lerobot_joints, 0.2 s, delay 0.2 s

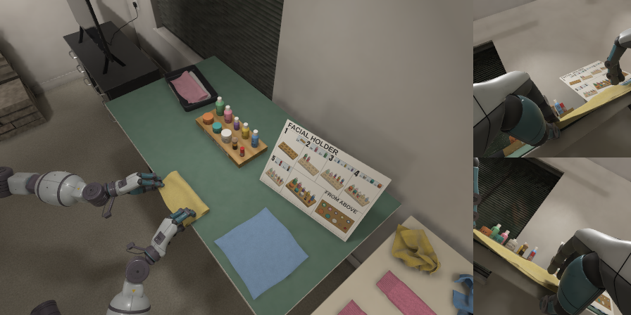R joints 55 23 -34 114 -34 -38 57, 827 -47 4, 84 14 -53, 52 9 85, 42, tips 21 26 154, 30 89 154, 6 89 155. L joints 67 54 -50 116 -39 -30 93, 812 158 16, 80 -28 -53, -49 19 -85, 0, tips 21 -50 154, 28 -67 156, 6 -60 154. Torso joints 279. Base. Camera 690 -558 1054, 37 48 -80, 79 -61 -1
{"right_j1.pos": 54.9, "right_j2.pos": 23.4, "right_j3.pos": -34.2, "right_j4.pos": 114.1, "right_j5.pos": -33.6, "right_j6.pos": -37.8, "right_j7.pos": 57.0, "right_grip.pos": 35, "right_thumb_x.pos": 21.3, "right_thumb_y.pos": 26.5, "right_thumb_z.pos": 153.7, "right_index_x.pos": 29.8, "right_index_y.pos": 88.9, "right_index_z.pos": 154.3, "right_middle_x.pos": 5.9, "right_middle_y.pos": 89.1, "right_middle_z.pos": 155.1, "left_j1.pos": 67.4, "left_j2.pos": 53.7, "left_j3.pos": -50.4, "left_j4.pos": 116.0, "left_j5.pos": -38.9, "left_j6.pos": -29.7, "left_j7.pos": 93.4, "left_grip.pos": 0, "left_thumb_x.pos": 21.2, "left_thumb_y.pos": -49.6, "left_thumb_z.pos": 153.9, "left_index_x.pos": 28.3, "left_index_y.pos": -67.4, "left_index_z.pos": 155.9, "left_middle_x.pos": 5.6, "left_middle_y.pos": -59.7, "left_middle_z.pos": 153.9, "t1.pos": 279.0, "forward.pos": 0.0, "left.pos": 0.0, "turn_left.pos": 0.0}

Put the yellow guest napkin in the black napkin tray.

{"right_j1.pos": 54.5, "right_j2.pos": 23.5, "right_j3.pos": -34.1, "right_j4.pos": 114.5, "right_j5.pos": -33.8, "right_j6.pos": -37.8, "right_j7.pos": 57.0, "right_grip.pos": 35, "right_thumb_x.pos": 21.3, "right_thumb_y.pos": 27.4, "right_thumb_z.pos": 153.5, "right_index_x.pos": 29.8, "right_index_y.pos": 89.3, "right_index_z.pos": 154.3, "right_middle_x.pos": 5.8, "right_middle_y.pos": 89.3, "right_middle_z.pos": 154.7, "left_j1.pos": 67.4, "left_j2.pos": 53.7, "left_j3.pos": -50.3, "left_j4.pos": 116.0, "left_j5.pos": -38.9, "left_j6.pos": -29.8, "left_j7.pos": 93.4, "left_grip.pos": 0, "left_thumb_x.pos": 24.4, "left_thumb_y.pos": -76.3, "left_thumb_z.pos": 143.1, "left_index_x.pos": 28.9, "left_index_y.pos": -48.0, "left_index_z.pos": 147.9, "left_middle_x.pos": 6.0, "left_middle_y.pos": -53.7, "left_middle_z.pos": 150.5, "t1.pos": 279.0, "forward.pos": 0.1, "left.pos": 0.0, "turn_left.pos": 0.0}
